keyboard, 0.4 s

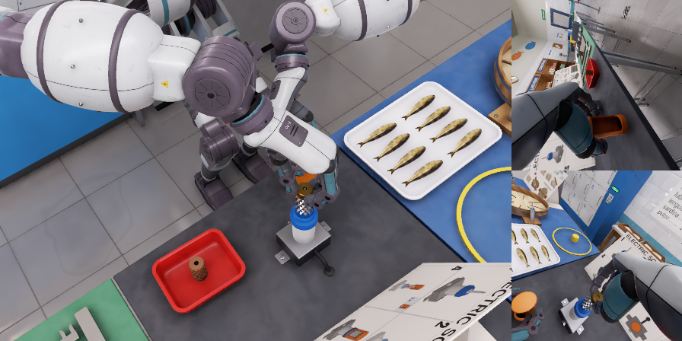R 37 697 468, 1 100 0, 90 -1 -43, 10, tips 13 41 151, 34 70 153, 4 74 155. L 48 814 616, 50 71 -49, 70 1 71, 54, tips 21 -21 153, 30 -95 155, 6 -95 155. Camera 890, -5 81 58, 100 6 0

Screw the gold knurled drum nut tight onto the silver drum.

R> e1 x10 thumb 2 1 -1
